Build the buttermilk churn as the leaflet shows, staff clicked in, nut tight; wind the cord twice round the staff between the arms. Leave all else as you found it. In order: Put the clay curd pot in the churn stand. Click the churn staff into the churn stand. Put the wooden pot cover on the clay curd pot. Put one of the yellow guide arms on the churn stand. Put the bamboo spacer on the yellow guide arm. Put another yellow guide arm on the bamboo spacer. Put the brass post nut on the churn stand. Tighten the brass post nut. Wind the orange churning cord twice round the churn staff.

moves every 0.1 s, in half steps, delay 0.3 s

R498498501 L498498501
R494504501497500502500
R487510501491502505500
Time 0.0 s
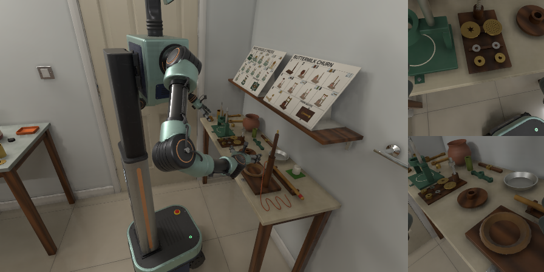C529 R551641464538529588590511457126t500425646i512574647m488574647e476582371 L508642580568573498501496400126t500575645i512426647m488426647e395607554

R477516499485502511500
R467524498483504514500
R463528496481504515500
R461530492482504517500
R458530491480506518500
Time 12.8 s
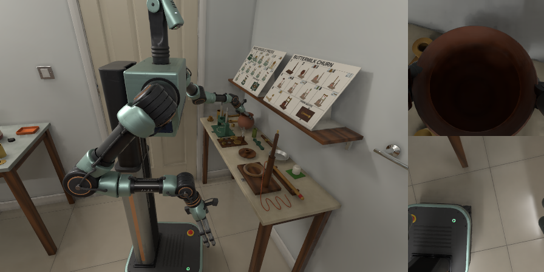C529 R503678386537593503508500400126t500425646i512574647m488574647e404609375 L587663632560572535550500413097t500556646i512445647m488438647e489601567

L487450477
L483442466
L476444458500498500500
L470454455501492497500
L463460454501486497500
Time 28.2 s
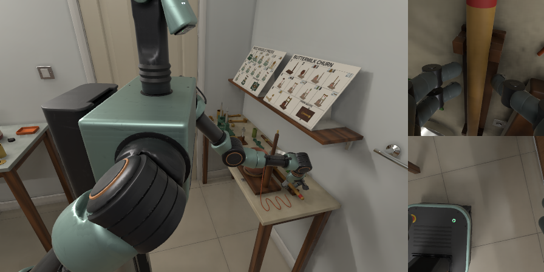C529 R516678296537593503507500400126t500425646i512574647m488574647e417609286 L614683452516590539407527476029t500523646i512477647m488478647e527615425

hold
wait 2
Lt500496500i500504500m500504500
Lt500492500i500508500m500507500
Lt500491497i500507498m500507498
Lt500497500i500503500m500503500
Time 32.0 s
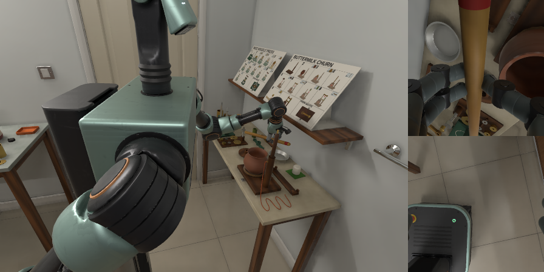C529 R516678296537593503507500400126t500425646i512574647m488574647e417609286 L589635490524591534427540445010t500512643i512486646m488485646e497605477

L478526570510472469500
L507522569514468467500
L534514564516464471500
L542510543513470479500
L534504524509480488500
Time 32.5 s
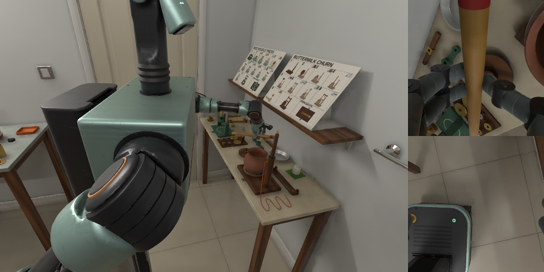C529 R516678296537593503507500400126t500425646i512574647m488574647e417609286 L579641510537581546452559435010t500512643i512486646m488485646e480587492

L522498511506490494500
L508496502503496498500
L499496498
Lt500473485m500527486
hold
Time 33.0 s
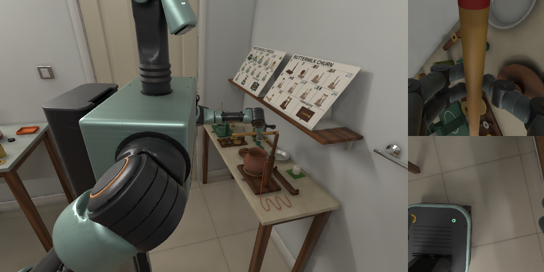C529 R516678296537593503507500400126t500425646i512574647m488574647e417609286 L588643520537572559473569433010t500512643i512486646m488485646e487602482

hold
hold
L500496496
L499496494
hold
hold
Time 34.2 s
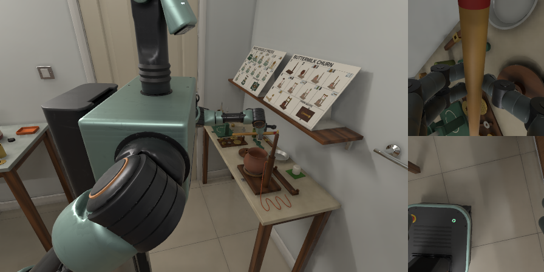C529 R516679297537593503507501400126t500425646i512574647m488574647e416609288 L587643520537571560473570433010t500513643i512486646m488485646e486602483

B469537500
B464543500
B460548500
B458551500
B456553500
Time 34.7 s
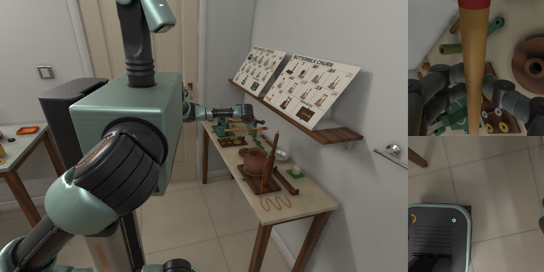C529 R501678315537593503507500400126t500425646i512574647m488574647e401609305 L572643538537571560473570433010t500513643i512486646m488485646e471602501

L498498501 B455553500
Lm500528485 B456552500
B457551500
B459550500
B463544500
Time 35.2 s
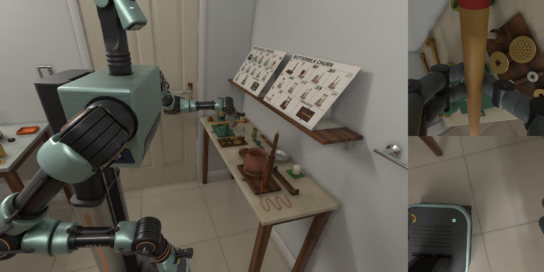C529 R478678344537593503507500400126t500425646i512574647m488574647e379609333 L549643567537571559473569433010t500513644i512486646m488485646e449602528

B466540500
B471534500
B478527500
B483521500
B490512500
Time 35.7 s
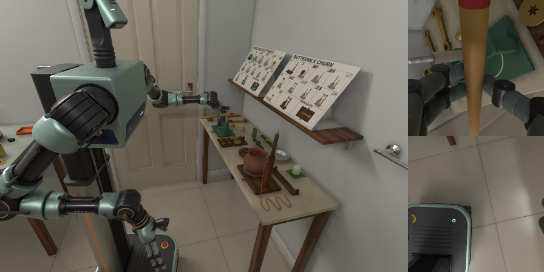C529 R459678367537593503507500400126t500425646i512574647m488574647e360609356 L530643590537571559474569433010t500513644i512486646m488485646e430602552

hold
hold
hold
hold
hold
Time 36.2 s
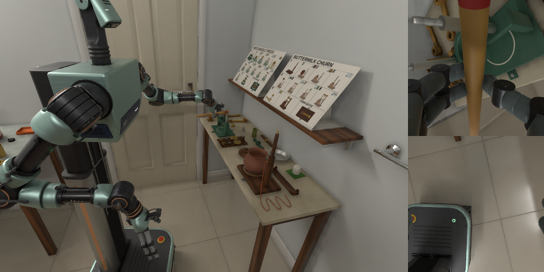C529 R454678373537593503507500400126t500425646i512574647m488574647e355609362 L526643596537571559473570433010t500513644i512486646m488485646e425602558

hold
hold
hold
L499494498
L494488506500496496500
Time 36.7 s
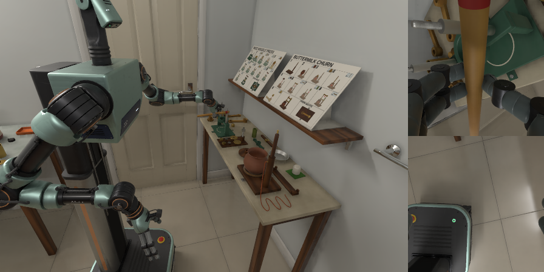C529 R454678373537593503507500400126t500425646i512574647m488574647e355609362 L526643596537571559473569433010t500513644i512486646m488485646e425602558

L488480516497490490500
L480466539493482479500
L479456560491474468500
L483456579491470464500
L488462589491466459500
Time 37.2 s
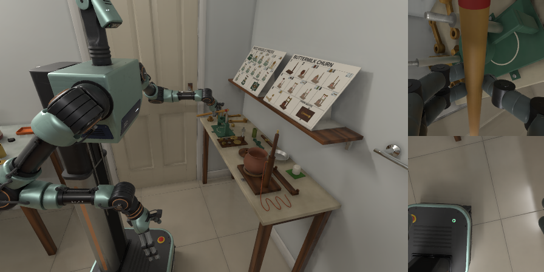C529 R455678372537593503507500400126t500425646i512574647m488574647e355609362 L524639600538570560484569430010t500513644i512486646m488485646e422596563

L495468593490466458500t500474486m500528484
L497472592492468457500
L494472595492468457500
L491472597491468455500
L489470594490470453500
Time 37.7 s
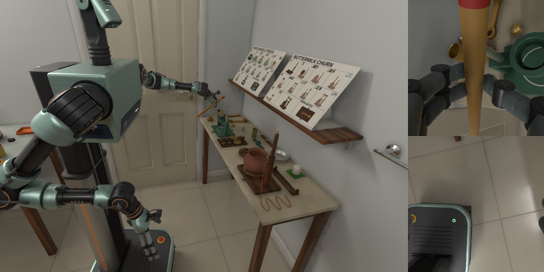C529 R454678373537593503507500400126t500425646i512574647m488574647e355609362 L522630624544560567531560426010t500513644i512486646m488486646e419580570

L487470590491472452500
L483470588491472452500
L481472584491474452500
L482474577495476455500
L483478567497478458500
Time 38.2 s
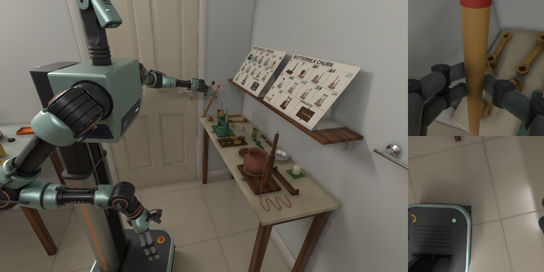C529 R454678373537593503507500400126t500425646i512574647m488574647e355609362 L519623650547547574570531436010t500513644i512486646m488486646e422580570

L486484549497484467500
L492490527498490480500
L496494509500496491500
L498496501
L497496499502498499500
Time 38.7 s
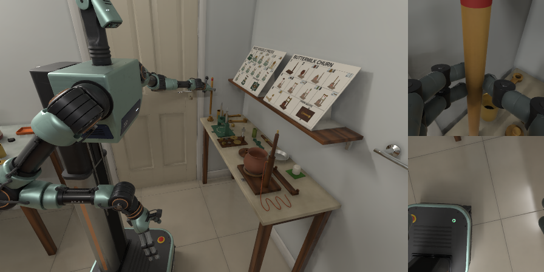C529 R454678373537593503507500400126t500425646i512574647m488574647e355609362 L515618666548535580585502448010t500513644i512486646m488486646e427584568

hold
hold
L498496497
hold
L499498498
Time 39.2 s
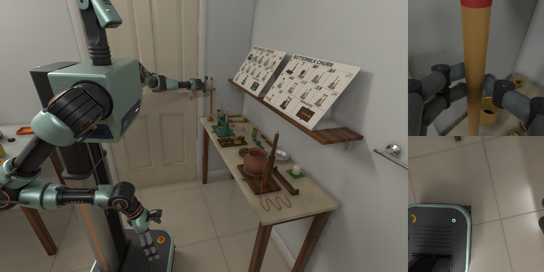C529 R454678372537593503507500400126t500425646i512574647m488574647e355609362 L515618666547534581586501449010t500513644i512486646m488486646e428584568

L499506498501500502500
L500514500499500503500
L502520499499500503500
L501520497499500503500
L500514496
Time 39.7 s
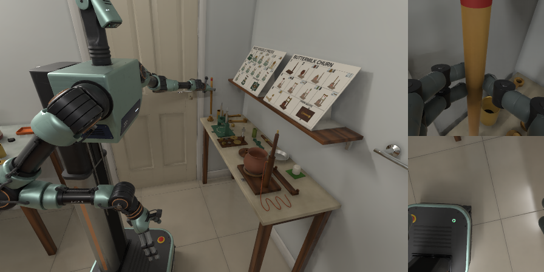C529 R454678372537593503507500400126t500425646i512574647m488574647e355609362 L515620666547535581586502449010t500513644i512486646m488486646e429586567

L498506497
hold
hold
hold
L499496498
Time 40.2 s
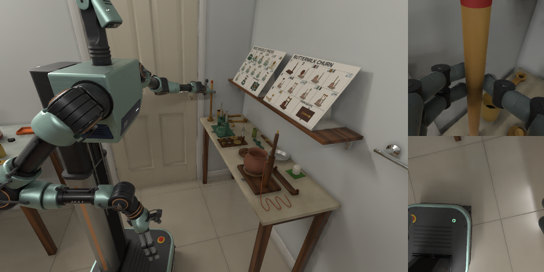C529 R454678373537593503507500400126t500425646i512574647m488574647e355609362 L516624666547536581586503449010t500513644i512486646m488486646e431588565

hold
L498498497
L495502496
L496504498
L499504498
L499506498
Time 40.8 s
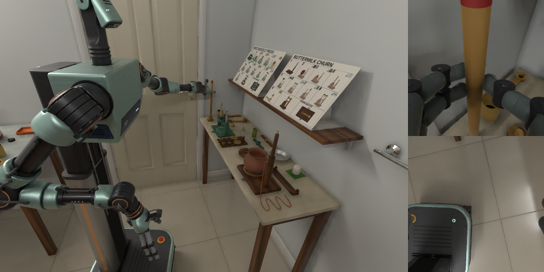C529 R454678372537593503507500400126t500425646i512574647m488574647e355609362 L516624666547536581586503449010t500513644i512486646m488486646e431588565

L498508497
L498508497
L499508498
L499506498
L499506498
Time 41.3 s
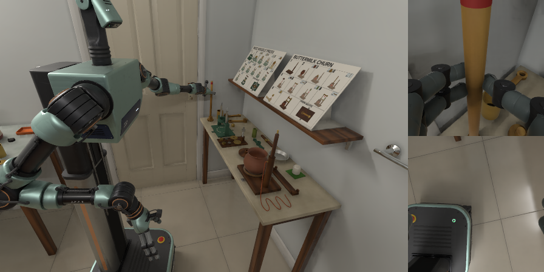C529 R454678372537593503507500400126t500425646i512574647m488574647e355609362 L516627666547536581586503449010t500513644i512486646m488486646e432589564

L499506498
L498508497
L498508497
L499508498
L499506498
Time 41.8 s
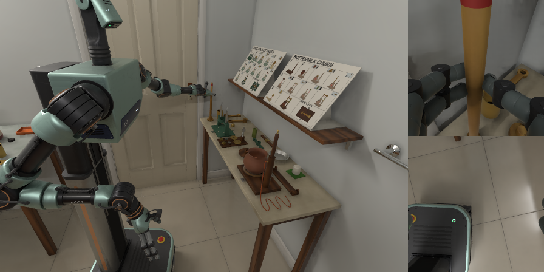C529 R454678372537593503507500400126t500425646i512574647m488574647e355609362 L516630666547536581586503449010t500513644i512486646m488486646e434590563

L496506498
L499496498
hold
hold
hold
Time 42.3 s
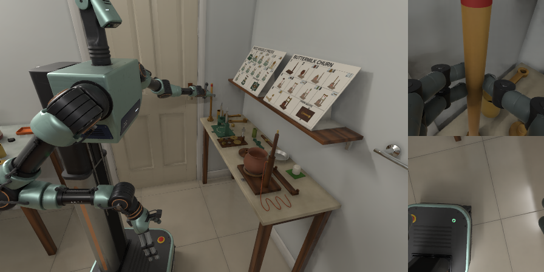C529 R454678372537593503507500400126t500425646i512574647m488574647e355609362 L516631666547536581586503449010t500513644i512486646m488486646e435591563

hold
hold
L497486499
L497474499
L498454497
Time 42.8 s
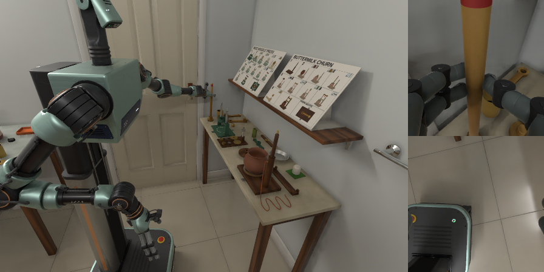C529 R454678372537593503507500400126t500425646i512574647m488574647e355609362 L516631666547536581586503449010t500513644i512486646m488486646e435591563

L502438495
L505418493
L510406490
L517396486500502500500
L521392481
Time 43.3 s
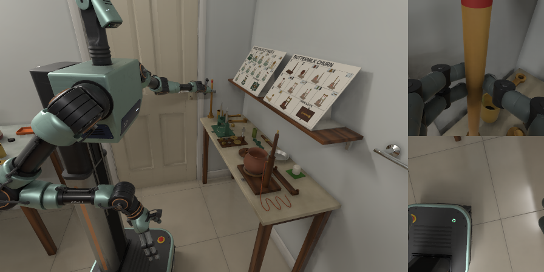C529 R454678373537593503507500400126t500425646i512574647m488574647e355609362 L516618666547536581586503449010t500513644i512486646m488486646e430585567

L525392472501504502500
L528396464501506502500
L530400455500506500500
L531406446500508500500
L532416434500512500500
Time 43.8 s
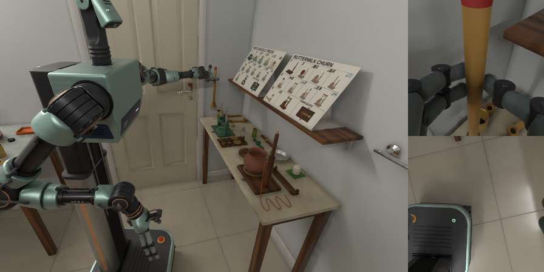C529 R454678372537593503507500400126t500425646i512574647m488574647e355609362 L523591660548536580585504447010t500513644i512486646m488486646e427573572

L535424423500514500500
L535442416498514501500
L536454409498516501500
L536466401500518500500
L532478399500520500500
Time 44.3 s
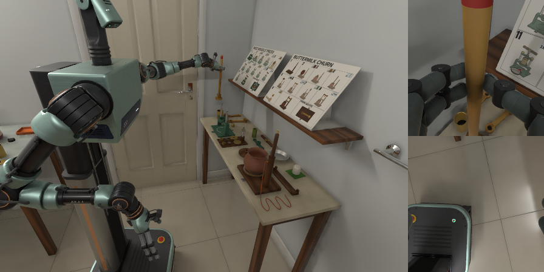C529 R454678372537593503507500400126t500425646i512574647m488574647e355609362 L532571642556537574579504439010t500513644i512486646m488486646e426566573

L531486397500520500500
L532494394500522500500
L530502395499522498500
L530506391499522498500
L527508393500522500500
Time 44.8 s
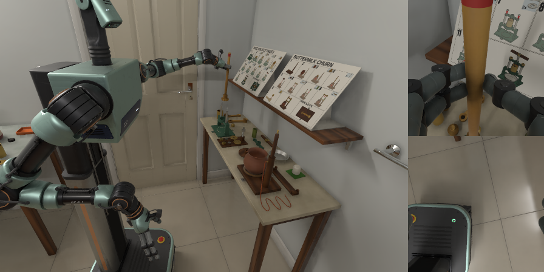C529 R454678372537593503507500400126t500425646i512574647m488574647e355609362 L542566616568537563567504426010t500513644i512486646m488486646e426564574

L528508390498524501500
L526510391499524498500
L524510392499524498500
L522512393500524500500
L523510390500524500500
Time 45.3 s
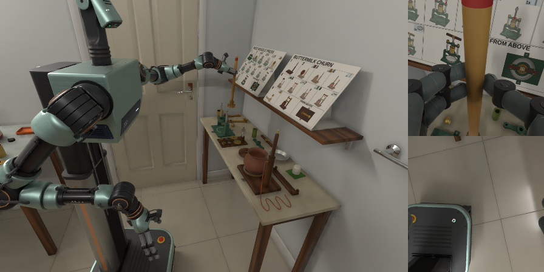C529 R454678373537593503507500400126t500425646i512574647m488574647e355609363 L550569587580537547550503413010t500513644i512486646m488486645e430576570

L523510390499524498500
L523508390499526498500
L520508392500526500500
L518510393500526500500
L519510391499526498500
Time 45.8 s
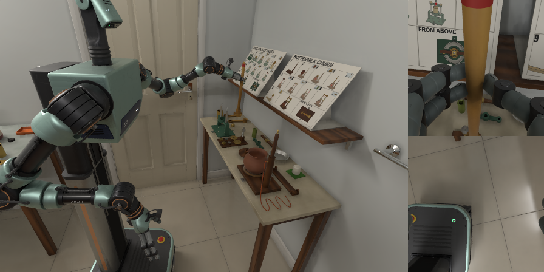C529 R455678372537593503507500400126t500425646i512574647m488574647e355609363 L557573558589537528530502405010t500513644i512487646m488486645e440593559

L520510392499526498500
L519512391499526498500
L517512392500526500500
L517516392500526500500
L516516394501526497500
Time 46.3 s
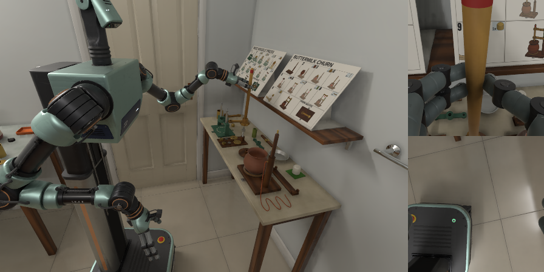C529 R455678372537593503507500400126t500425646i512574647m488574647e355609363 L563577530593536507507502400010t500513644i512487646m488486645e451608541

L516520394501524497500
L515522397500524500500
L515524400500522500500
L514524407500520500500
L511520430500516500500
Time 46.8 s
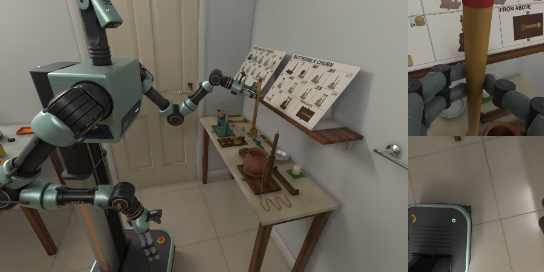C529 R454678372537593503507500400126t500425646i512574647m488574647e355609363 L568582501592536486484502401010t500513644i512487646m488486645e458617516

L505512456500510500500
L501504481
hold
hold
hold
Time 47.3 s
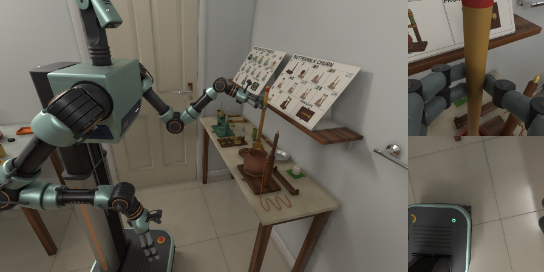C529 R455678372537593503507500400126t500425646i512574647m488574647e355609362 L571587484590536475473503404010t500513644i512487646m488486645e460619501

hold
L497498499
L496498500
hold
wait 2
L498504501
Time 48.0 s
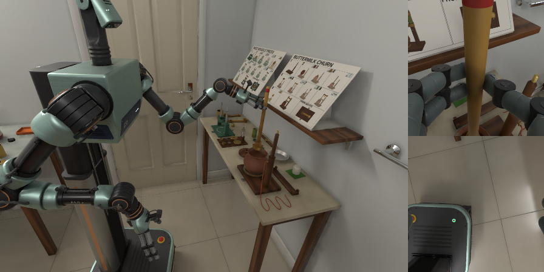C529 R454678372537593503507500400126t500425646i512574647m488574647e355609362 L571587484590536475473503404010t500513644i512487646m488486645e460619501

L499512503
L501524502
L503532501499500498500
L503542501
L503550501
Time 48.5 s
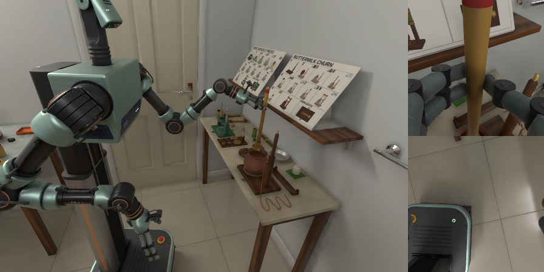C529 R454678372537593503507500400126t500425646i512574647m488574647e355609362 L571589485590536475473502404010t500513644i512487646m488486645e458620502

L501554502
L498560501
L497562499
L497562499
L497562499
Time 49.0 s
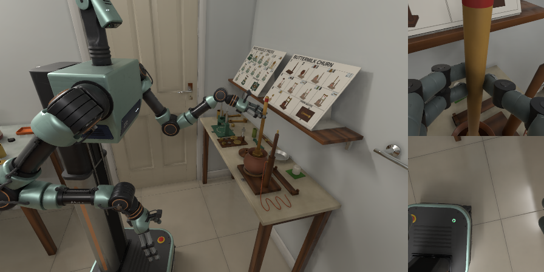C529 R454678372537593503507500400126t500425646i512574647m488574647e355609362 L572602485590535475473502404010t500513644i512487646m488486645e451624502

L498558501
L498544501
L497534499
L497520499
L498514501
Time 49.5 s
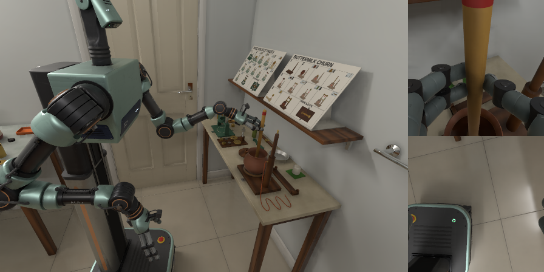C529 R454678372537593503507500400126t500425646i512574647m488574647e355609362 L572619485590535475473502404010t500513644i512487646m488486645e445627501

L498508501
L497506502
L496502500
hold
hold
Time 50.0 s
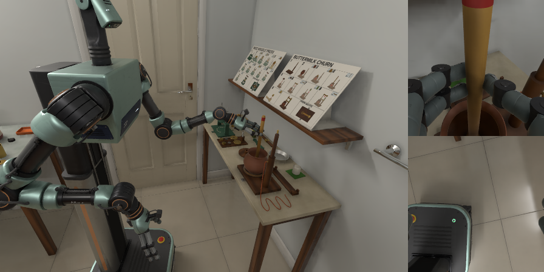C529 R455678372537593503507500400126t500425646i512574647m488574647e355609362 L572624485590535475473502404010t500513644i512487646m488486645e444628501

hold
Lt500485494i500512495m500515494
Lt500501500i500501500m500501500
Lt500501500i500499500m500499500
Lt500502500i500498500m500498500
Lt500503500i500496500m500497500
Lt500508500i500491500m500492500
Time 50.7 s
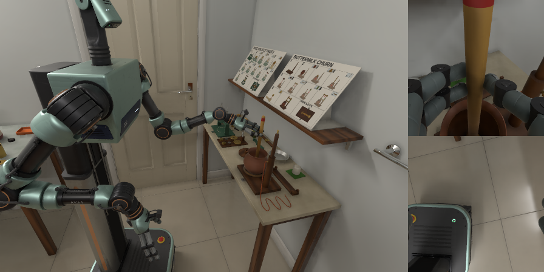C529 R454678372537593503507500400126t500425646i512574647m488574647e355609362 L572624485590535475473502404014t500516645i512485646m488485646e444628501

Lt500517500i500483500m500483500
Lt500517500i500483500m500483500
hold
Lt500506500m500494500
hold
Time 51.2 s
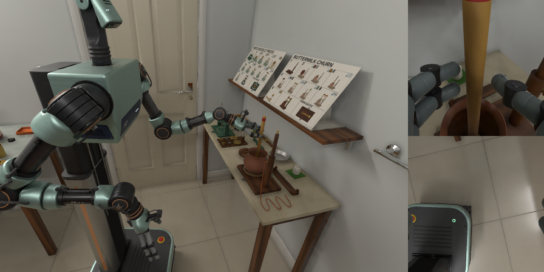C529 R454678372537593503507500400126t500425646i512574647m488574647e355609362 L572625485590535475473502404044t500531645i512470646m488470646e444628501

hold
L494498501
L486498503
L472498507
L459496512
L449500515504502500500
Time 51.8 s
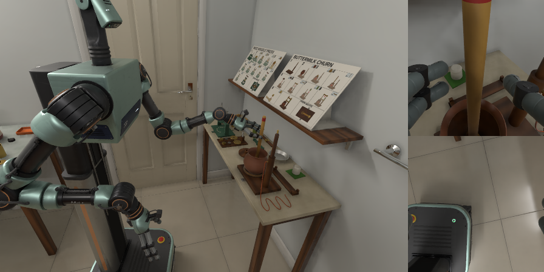C529 R455678372537593503507500400126t500425646i512574647m488574647e355609362 L572625485590535475473502404055t500537645i512464646m488464646e443628501

L448502518509502500500
L457510522518506499500
L472518523530510499500
L484524525542514501500
L492530527551516501500
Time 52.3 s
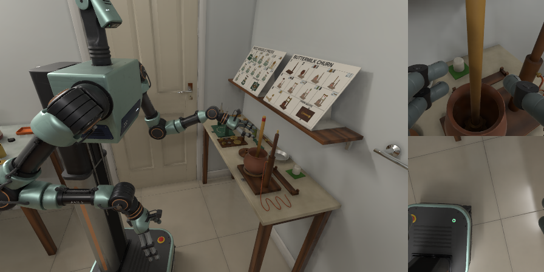C529 R454678372537593503507500400126t500425646i512574647m488574647e355609362 L560625489590536476471507404055t500537645i512464646m488464646e432631507

L497532527554518502500
L500534528554520502500
L500532528553522504500
L498534529553522504500
L497532527553524504500
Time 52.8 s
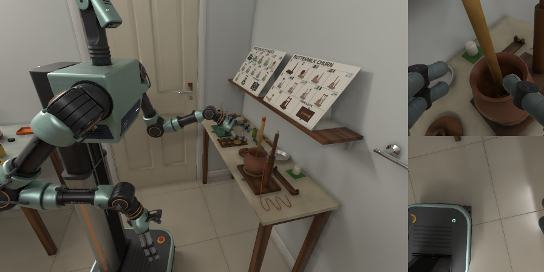C529 R454678372537593503507500400126t500425646i512574647m488574647e355609362 L558633496586547481458544421055t500537645i512464646m488464646e432630512

L498534529553526504500
L500532528551526505500
L498534529551528508500
L497532527549530509500
L497534527549530509500
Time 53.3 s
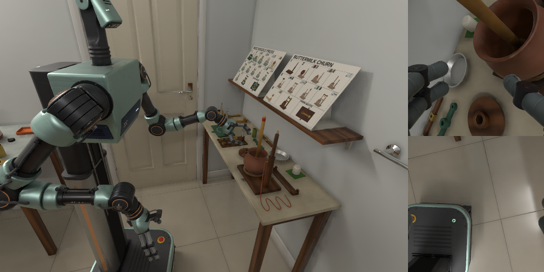C529 R454678372537593503507500400126t500425646i512574647m488574647e355609362 L557643504581558488442572462055t500537645i512464646m488464646e434629514

L500534528549532509500
L500532528547534510500
L498532529545534511500
L497534527545534511500
L497534527546536513500
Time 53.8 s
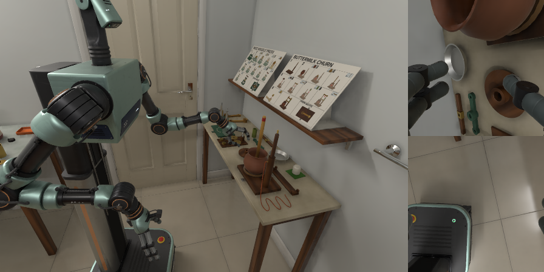C529 R454678372537593503507500400126t500425646i512574647m488574647e355609362 L557653511573568494433573513055t500537645i512464646m488464646e437628516

L499532526545536514500
L500532528543538515500
L500534528541540516500
L498534529539540517500
L498532529539540517500
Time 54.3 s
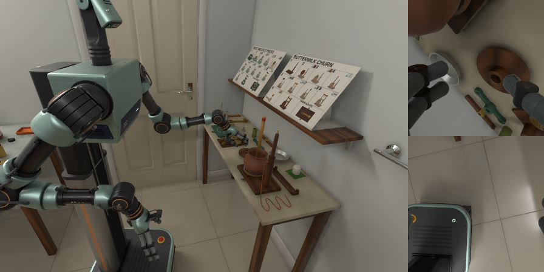C529 R454678372537593503507500400126t500425646i512574647m488574647e355609362 L557662519564577502438549561055t500537645i512464646m488464646e441626516

L499532526537540516500
L498530524535540517500
L497526520527532515500
L499516514520522511500
L498508508510512506500
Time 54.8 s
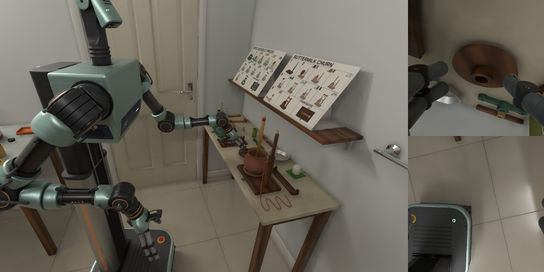C529 R454678372537593503507500400126t500425646i512574647m488574647e355609362 L557672526553584509462514591055t500537645i512464646m488464646e447624515

L498502504504506502500
L498498501
hold
hold
hold
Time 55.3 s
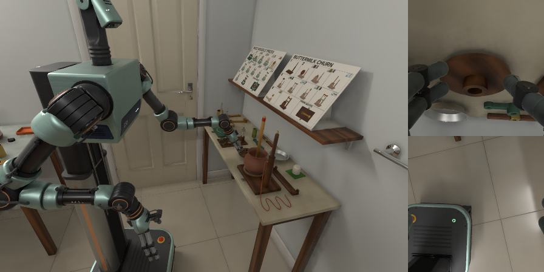C529 R454678372537593503507500400126t500425646i512574647m488574647e355609362 L557676529548587512476500597055t500537645i512464646m488464646e449623515

L497498499i500490500
Li500479500
Li500482500
Li500486500
Li500490500
Li500492500
